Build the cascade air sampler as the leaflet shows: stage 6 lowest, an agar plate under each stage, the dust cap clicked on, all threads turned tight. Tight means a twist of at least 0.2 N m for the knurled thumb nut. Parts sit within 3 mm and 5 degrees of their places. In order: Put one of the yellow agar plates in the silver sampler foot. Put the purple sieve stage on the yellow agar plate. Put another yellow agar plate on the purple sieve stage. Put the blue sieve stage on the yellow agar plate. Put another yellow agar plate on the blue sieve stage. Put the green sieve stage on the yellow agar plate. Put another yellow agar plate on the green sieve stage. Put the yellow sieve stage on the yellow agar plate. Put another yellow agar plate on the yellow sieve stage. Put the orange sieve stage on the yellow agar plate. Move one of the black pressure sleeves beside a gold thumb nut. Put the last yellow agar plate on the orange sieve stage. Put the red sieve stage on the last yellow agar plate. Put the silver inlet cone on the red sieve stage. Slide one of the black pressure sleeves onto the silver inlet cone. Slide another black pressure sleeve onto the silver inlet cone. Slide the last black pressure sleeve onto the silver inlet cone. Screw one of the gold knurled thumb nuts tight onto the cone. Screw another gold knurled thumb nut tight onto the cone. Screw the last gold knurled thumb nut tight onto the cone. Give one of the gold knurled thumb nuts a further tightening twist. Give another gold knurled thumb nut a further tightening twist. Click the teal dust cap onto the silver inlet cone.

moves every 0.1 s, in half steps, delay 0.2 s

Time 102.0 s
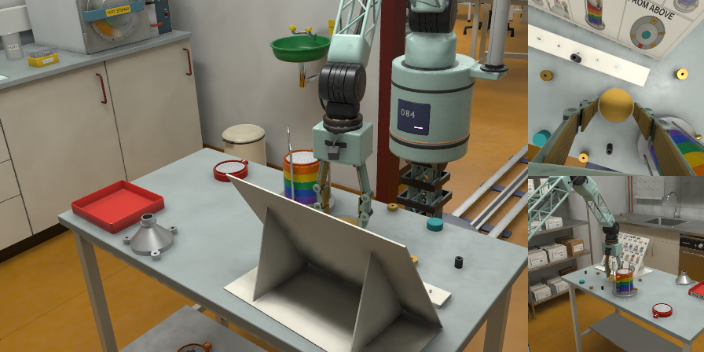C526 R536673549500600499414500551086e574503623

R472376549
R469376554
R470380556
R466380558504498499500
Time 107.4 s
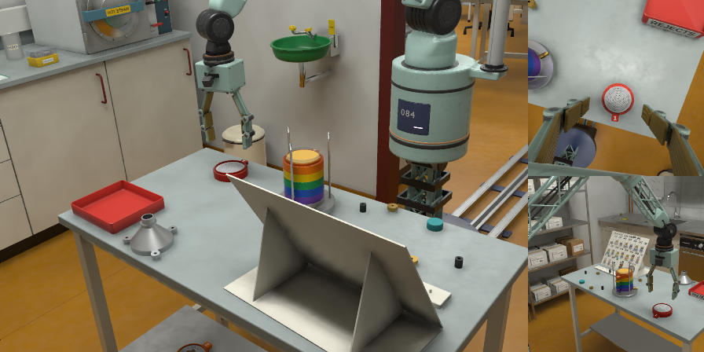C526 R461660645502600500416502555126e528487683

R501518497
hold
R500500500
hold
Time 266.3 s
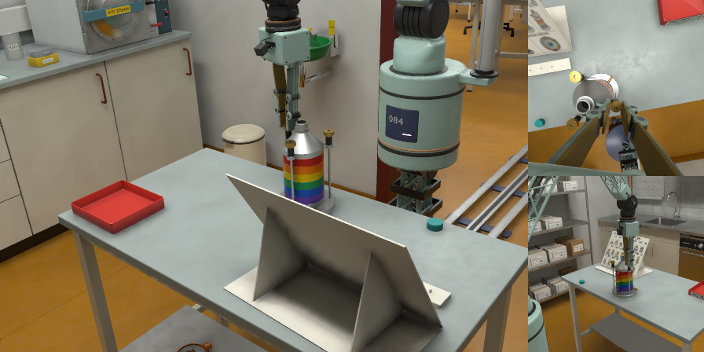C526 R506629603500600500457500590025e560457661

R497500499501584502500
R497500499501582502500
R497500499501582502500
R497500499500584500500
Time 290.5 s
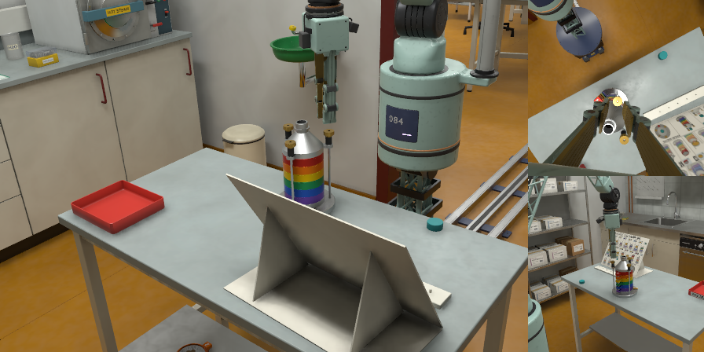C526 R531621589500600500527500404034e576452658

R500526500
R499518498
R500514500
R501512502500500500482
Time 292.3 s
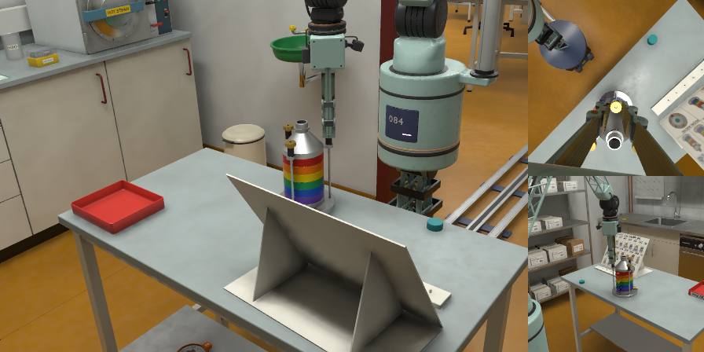C526 R532630589500600500484500401025e574456653

R500500500500586500500
R500500500500586500500
R500500500500584500500
R500500500500584500500
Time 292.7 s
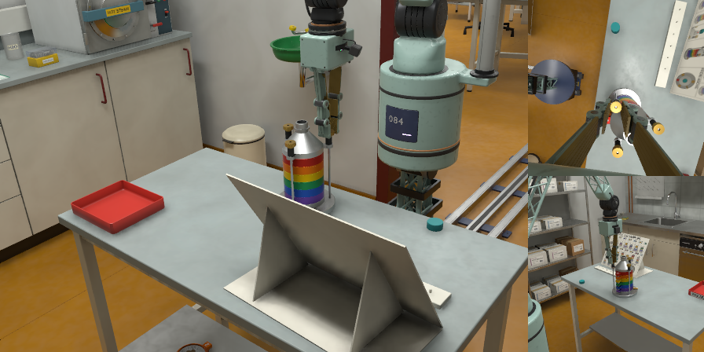C526 R532630589500600500431500428025e574456653

R500500500500586500500
R500500500500586500500
R500500500500586500500
R500500500500586500500
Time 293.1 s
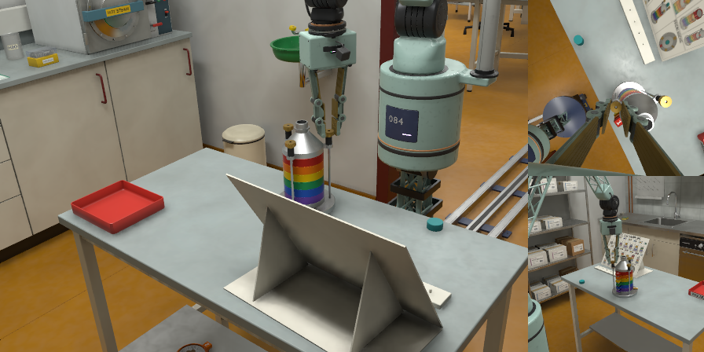C526 R532630589500600500404500472025e574456653

R500500500500586500500
R500500500500586500500
R500500500500586500500
R500500500500586500500
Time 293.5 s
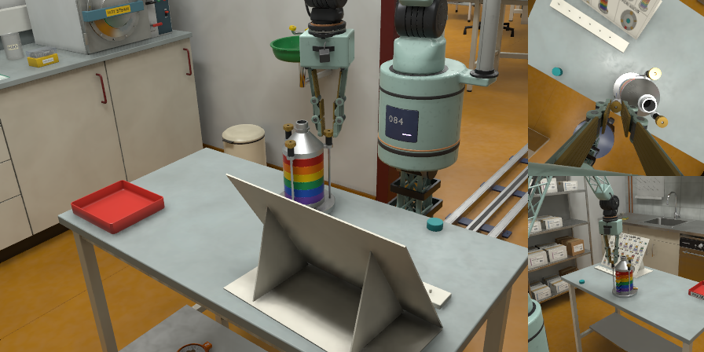C526 R532630589500600500408500539025e574456653

R500500500500586500500
R500500500500584500500
R500500500500584500500
R498500501500586500500
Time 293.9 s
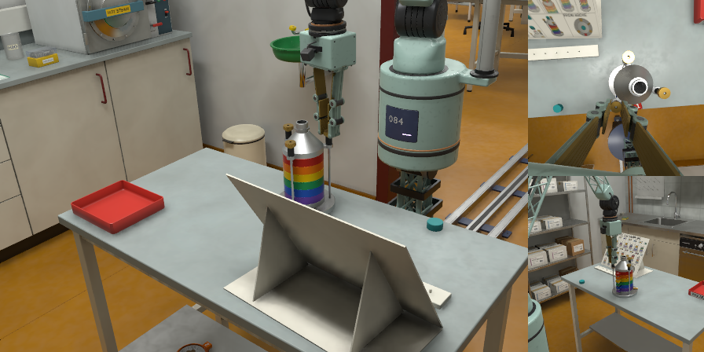C526 R532630589500600500447500585024e574456653

R498500501500586500500
R500500500500586500500
R500500500500586500490
R500500500500588500500
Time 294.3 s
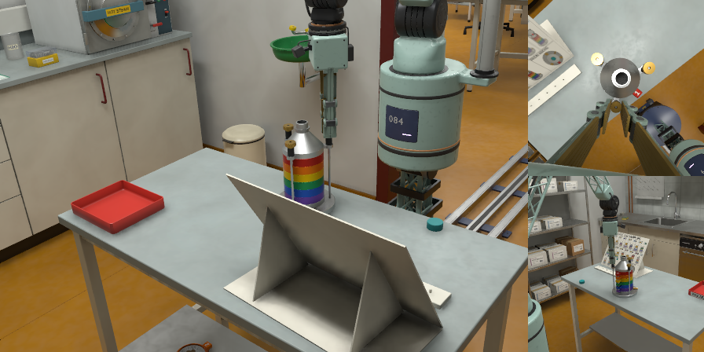C526 R532630589500600500504500600024e574456653

R498500501500588500500
R500500500500582500500
R500500500500554500490
hold
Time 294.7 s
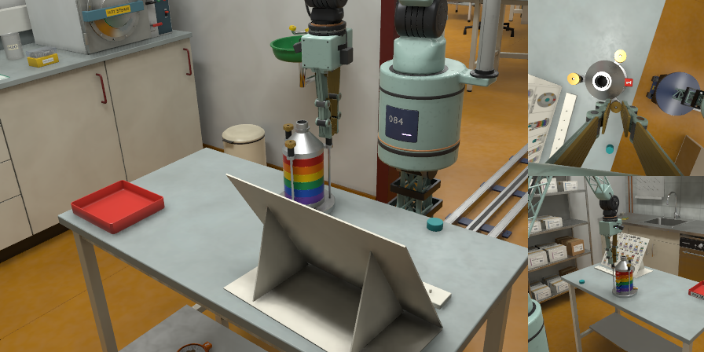C526 R532630589500600500560500580026e574456653

hold
hold
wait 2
R500500500500528500500
R500500500500554500500
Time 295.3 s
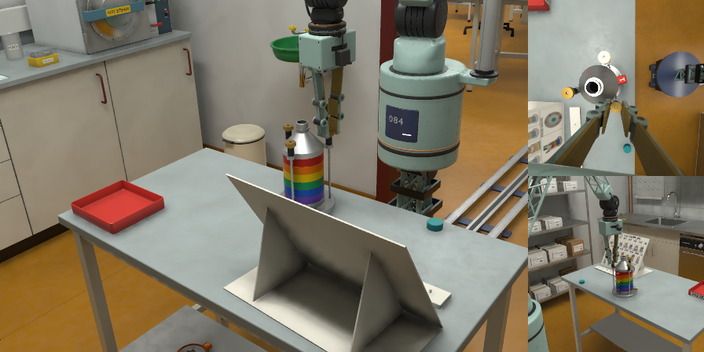C526 R532630589500600500577500564025e574456653

R500500500500566500500
R500500500500562500500
R500500500500540500500
hold
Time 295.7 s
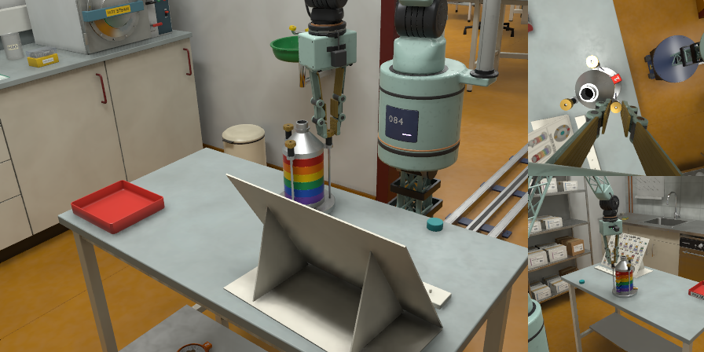C526 R532630589500600500592500538025e574456653

hold
hold
R500500500500502500510
R500500500500502500509
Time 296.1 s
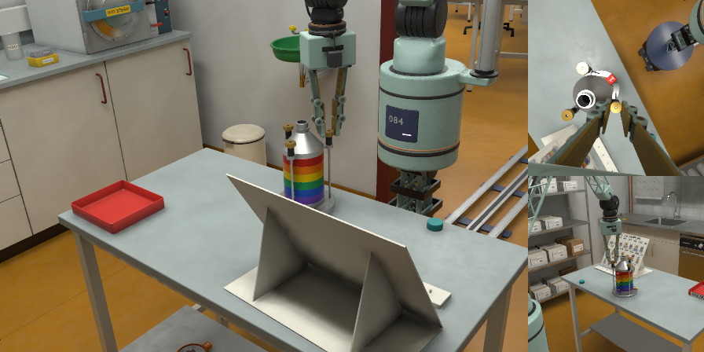C526 R532630589500600500597500523024e574456653

hold
R500500500500502500500
hold
hold
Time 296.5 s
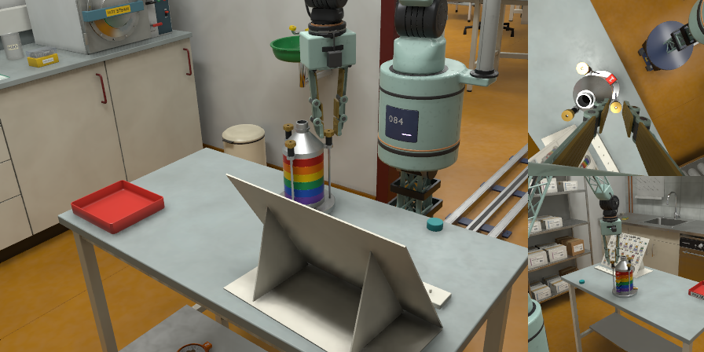C526 R532630589500600500598500522034e574456653

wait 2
R499480498
R497458499500498500500
R495438498500482500500
R489436494500462500500
R488448492500440500500
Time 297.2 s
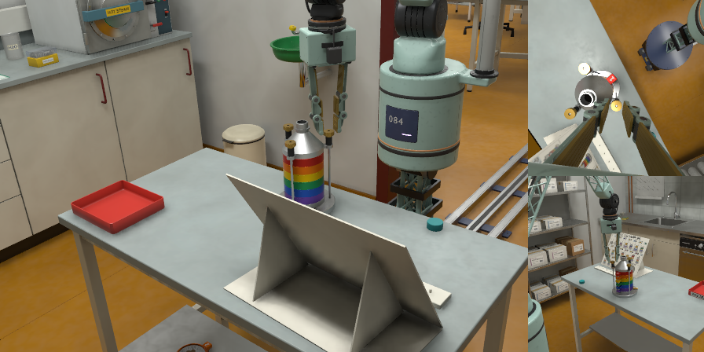C526 R532626588500600500598500522034e575454655

R488466492502426499500
R486478492502418499500
R486482490502418499500
R484482491500418500500
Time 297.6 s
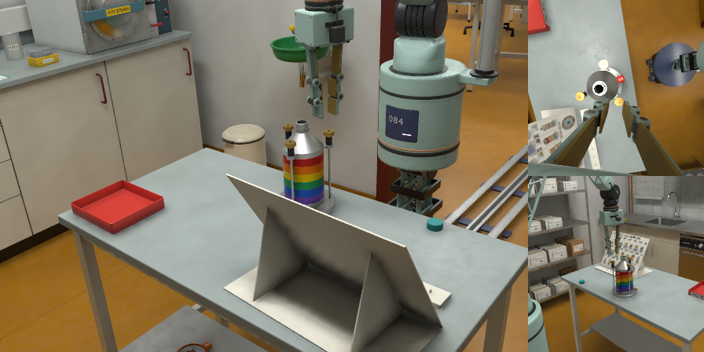C526 R529615587500600500582501557034e578451660

R484484491500418500500
R484488491500418500500
R483488489500418500500
R482490487500418500500
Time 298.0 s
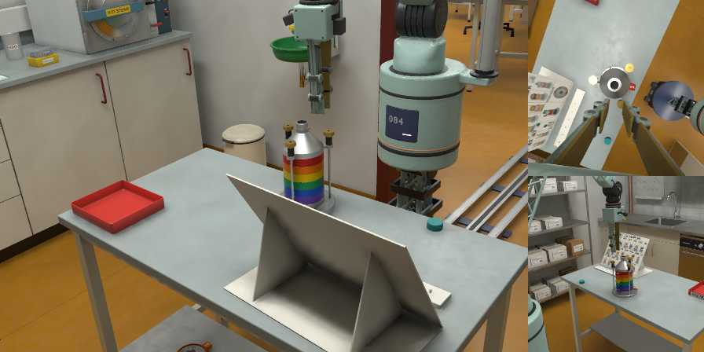C526 R526612585500600500536500593034e577451660

R481492488500418500500
R481494488498418501500
R481496488498418501500
R481498488500418500500
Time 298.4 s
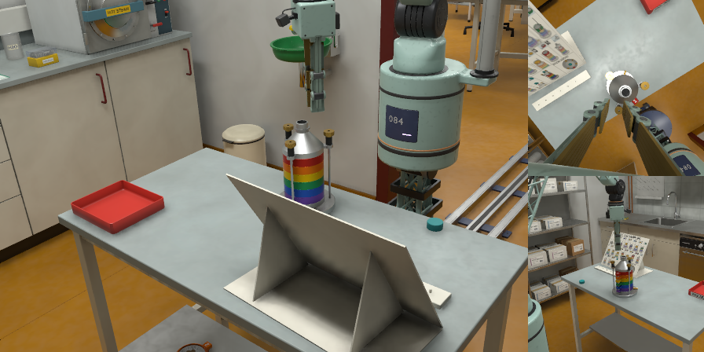C526 R523609583500600500478500598034e575452659

R478500487501418502500
R478504487501418502500
R481506488498418501500
R481510488498418501500
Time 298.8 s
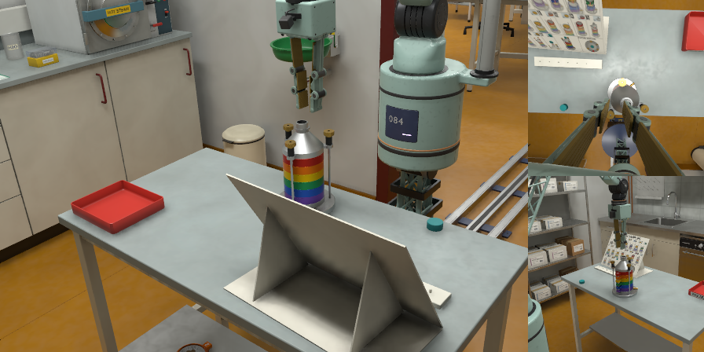C526 R518609581500600500427500569034e573453657

R481512490498418501500
R486514490500418500500
R486514492500418500500
R488514492499418503500
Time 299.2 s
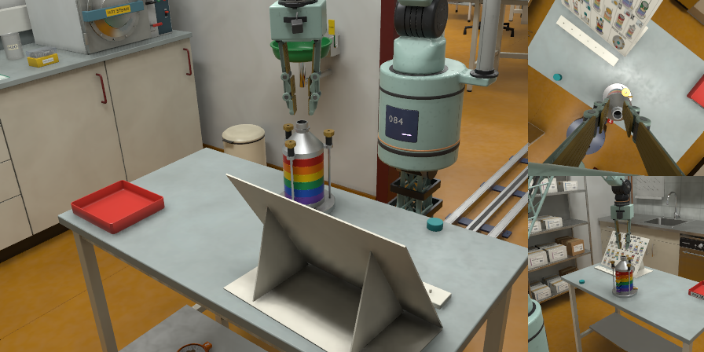C526 R514610578500600500401500516034e570456655

R489514494499418503500
R491518493498418501500
R489520494500418500500
R489522494500418500500
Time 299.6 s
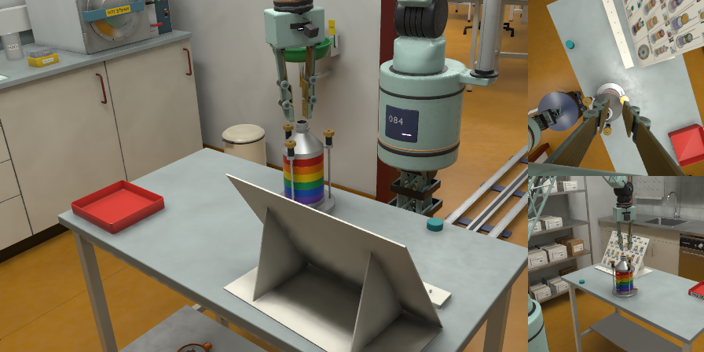C526 R512613577500600500409500458034e567458653

R489522494498418501500
R490520495498420501500
R490518495498420501500
R493518494500418500500
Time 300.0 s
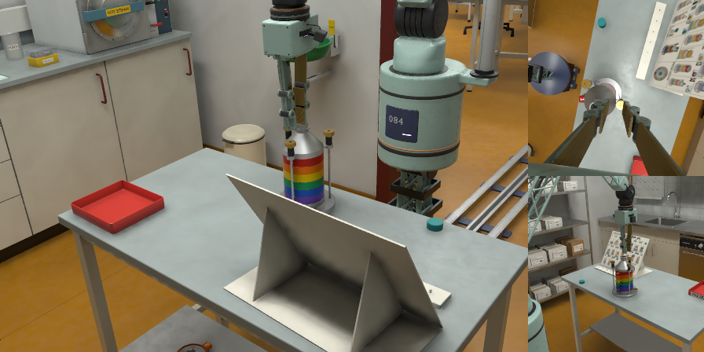C526 R510618575501600500448501415034e565461650

R492518497500420500500
R494516496498428501500
R494516496498442501500
R492520497498466501500
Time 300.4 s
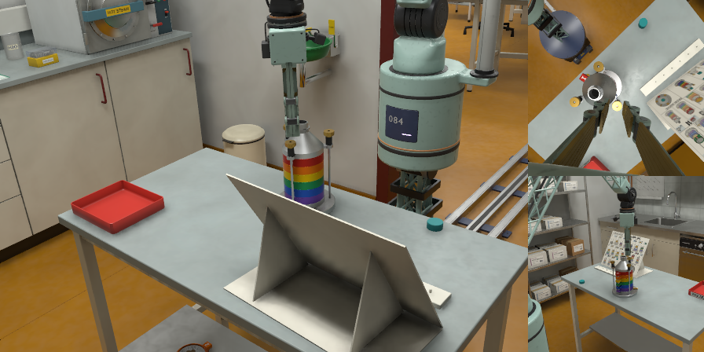C526 R508622574501600501503501400034e563463648

R492526497
R495526498
R499520498
R500514500
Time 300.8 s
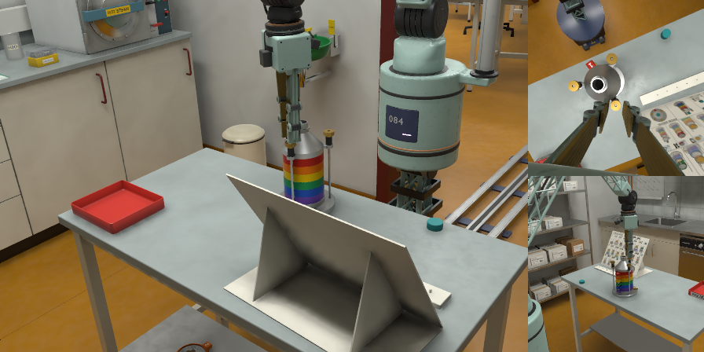C526 R507626574501600500531500405034e561465646

R500512500501500502482
R500508500
hold
hold
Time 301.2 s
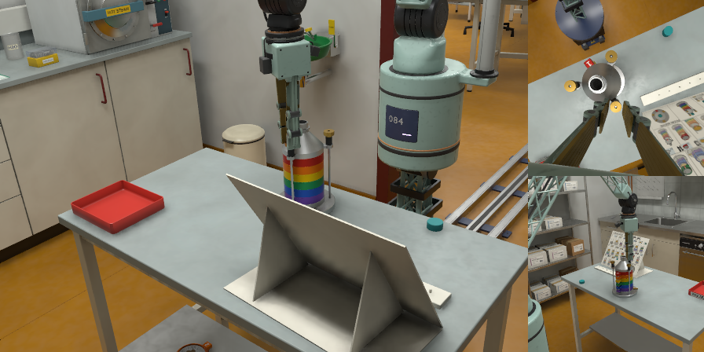C526 R506629573500600500531500405034e560467644

hold
hold
hold
hold
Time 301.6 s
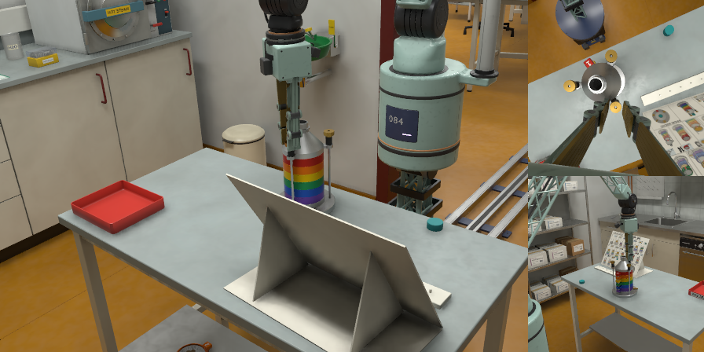C526 R506630573500600500531500405032e560467644

hold
hold
R500500500500534500500
R500500500500568500500
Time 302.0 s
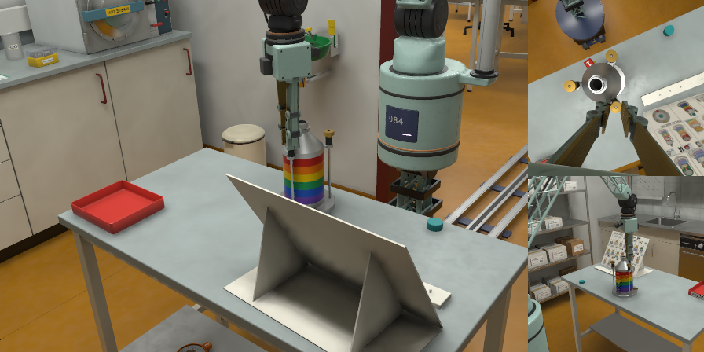C526 R506630574500600500531500405025e560467644

R500500500500584500500
R500500500500584500500
R500500500500584500500
R500500500500584500500
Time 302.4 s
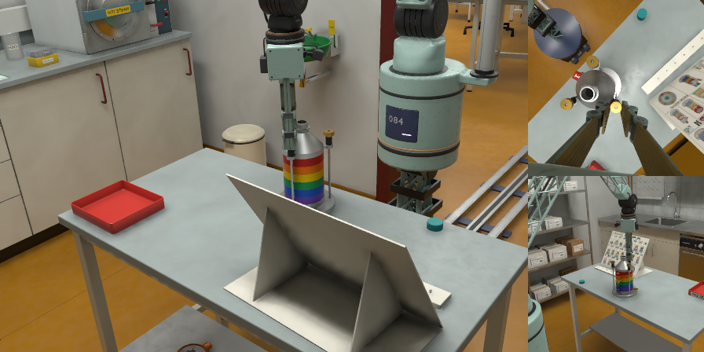C526 R506630574500600500486500401025e560467644

R500500500500586500500
R499500498500586500500
R501500497500586500500
R499500498500584500500
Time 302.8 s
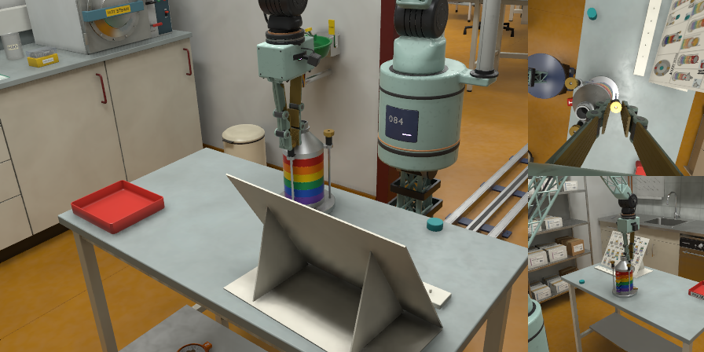C526 R506630574500600500432500427025e559467644

R500500500500586500500
R500500500500586500500
R499500498500586500500
R499500498500586500500
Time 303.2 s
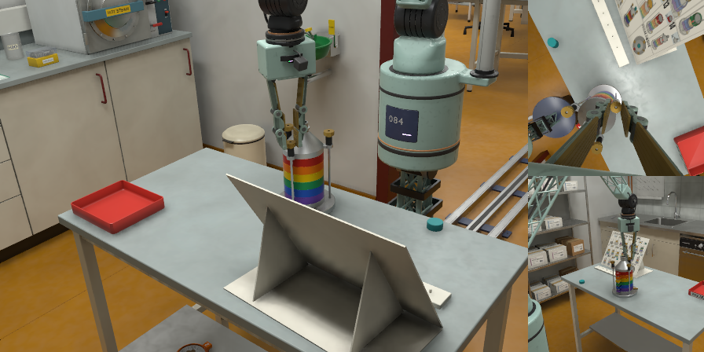C526 R506630574500600500402500479025e559467644

R500500500500586500500
R500500500500586500500
R500500500498584501500
R500500500500584500500
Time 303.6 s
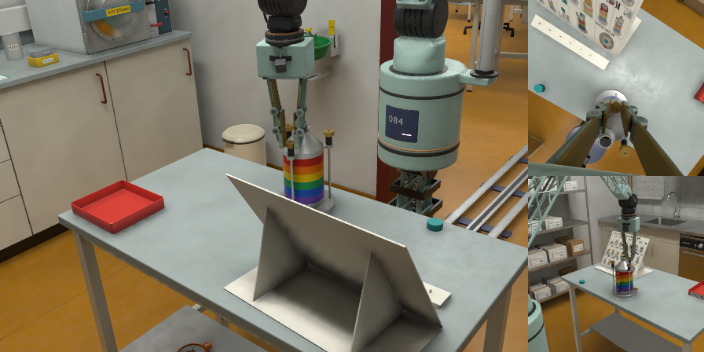C526 R506630574500600500408500539024e559467644

R500500500500586500500
R502500499500586500500
R502500499500586500500
R502500499500586500500
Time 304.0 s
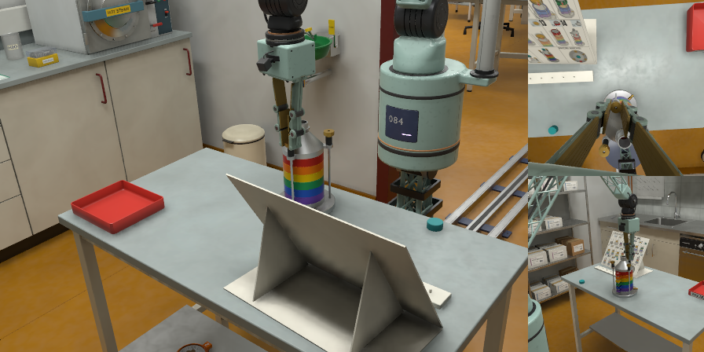C526 R506630574500600500445500584024e559467644

R500500500500586500500
R500500500500586500500
R502500499500588500500
R502500499500588500500
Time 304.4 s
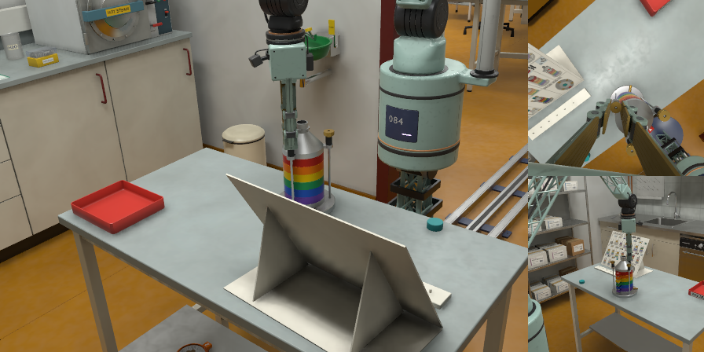C526 R506630574500600500503500600024e560467644

R502500499500588500500
R500500500497586499500
R500500500497580499500
R499500498500554500500
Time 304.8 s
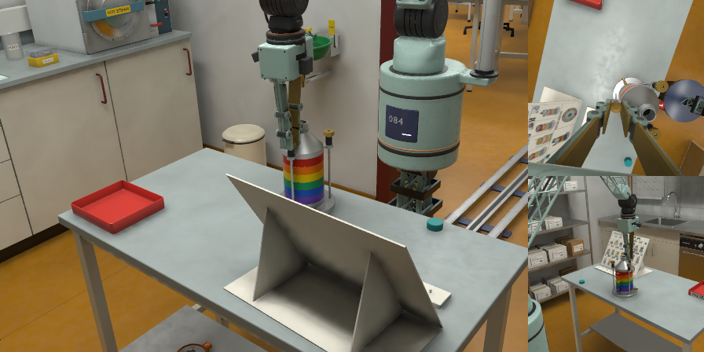C526 R506630574500600501559500581024e560467644

hold
R501500497500506500500
hold
hold
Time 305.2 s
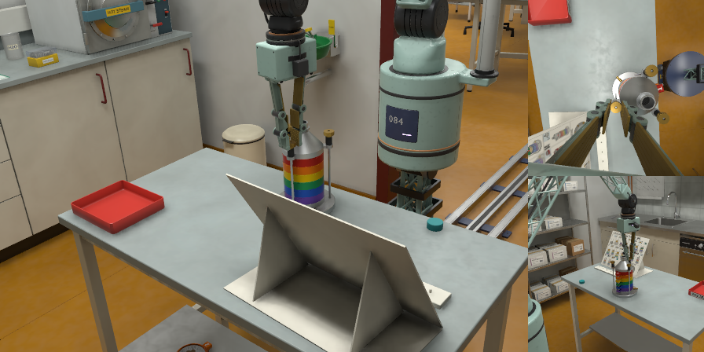C526 R506630574500600501581500559024e560467644

R499500498500502500510
hold
hold
hold
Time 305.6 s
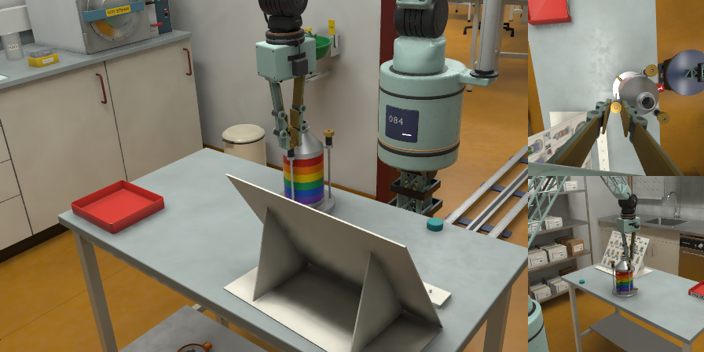C526 R506630574500600500581500559025e559467644

hold
hold
R501482502
R508464499500498500500
R536454493500488500503
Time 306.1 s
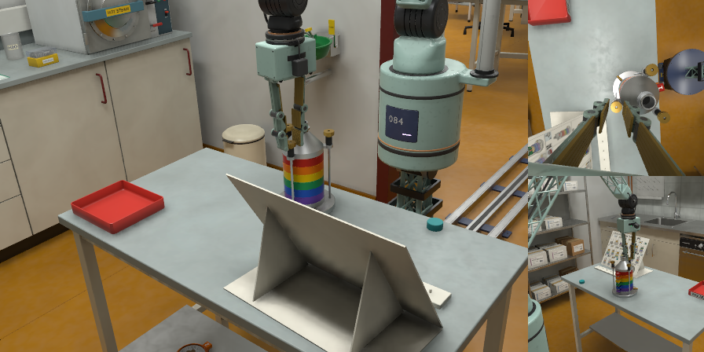C526 R506630573500600500581500558034e559467644

R568466483500478500506
R598504476503470501500
R612538472503466501509
R615564469502464499500
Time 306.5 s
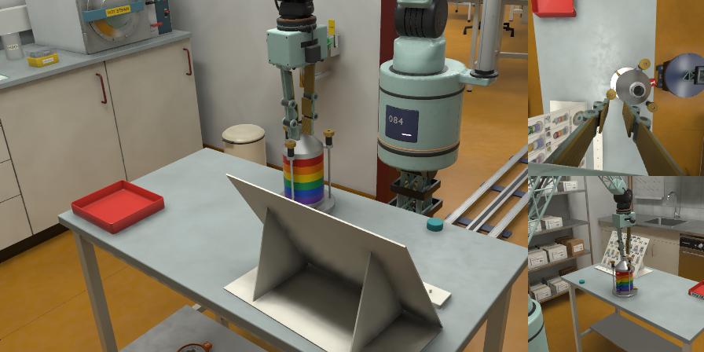C526 R516622571500600499575501566038e565463647

R613564472499464498504
R616562473499464496500
R616562473499462496503
R616564473499462496500
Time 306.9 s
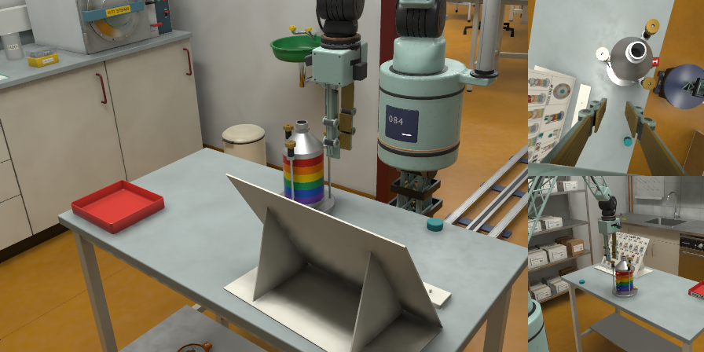C526 R539634565499600500556500583047e576464638

R616564473499464498504
R616562473499464498500
R615564471499464496503
R613564472499464496500
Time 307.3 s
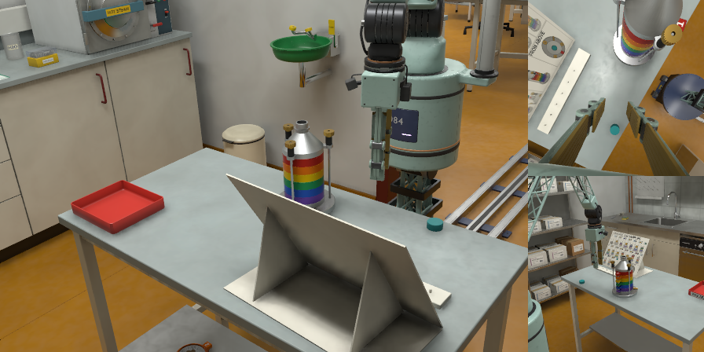C526 R563647560498600501532500595055e586468628

R610564473499464496500
R594566477499470496500
R569562484499478496500
R540552491499488496500
